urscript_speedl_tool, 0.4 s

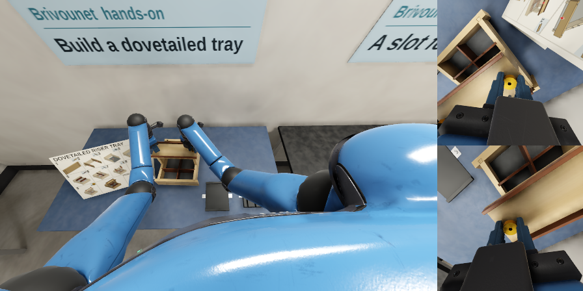R -145 713 428, 0 100 -1, -91 1 41, 26. L -361 711 434, 0 100 -1, -64 0 76, 24. Base. Camera 921, 0 84 54, 100 0 0

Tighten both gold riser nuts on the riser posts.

speedl(in_tool([0.001, 0.000, 0.003, 0.00, 0.00, 1.86]), a=5) # right
rq_move(255) # right
speedl(in_tool([0.001, 0.000, 0.004, -0.02, 0.00, 1.87]), a=5) # left
rq_move(255) # left
set_base([0.000, 0.000, 0.000])
